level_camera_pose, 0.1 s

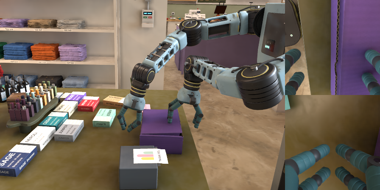R -53 468 908, -28 95 -12, 96 27 -9, 7, tips 18 -11 131, 19 12 132, -19 11 131, -19 -11 131. L 162 428 884, -15 99 0, -99 -15 5, 85, tips 18 51 131, 19 -50 131, -19 -49 131, -19 52 131. Base. Camera 512, 1 35 94, 100 -2 0
R487617477472595488596527491007t500500500i500500500m500500500r500500500 L541607471485599500401485505085t500500500i500500500m500500500r500500500 B500500500

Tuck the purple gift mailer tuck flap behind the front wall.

R487617477472595488596527491006 L541610471486599500401486505084t500499500r500498501
